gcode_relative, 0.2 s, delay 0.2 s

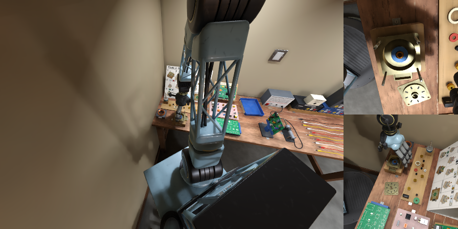R 462 -172 147, 0 0 -100, 63 -78 0, 152, tips 0 -91 176, 30 90 178, 0 90 178, -30 90 178. Base. Camera 5 167 836, 53 -29 -80, -49 -87 0

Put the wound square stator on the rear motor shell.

G91 G1 X7.6 Y7.0 Z0.4 A-0.3 B0.2 C12.6 S130.3
M100 (thumb) 0.0 6.2 0.4
M100 (index) 0.0 -7.6 0.2
M100 (middle) 0.0 -6.7 0.3
M100 (ring) 0.0 -6.8 0.2
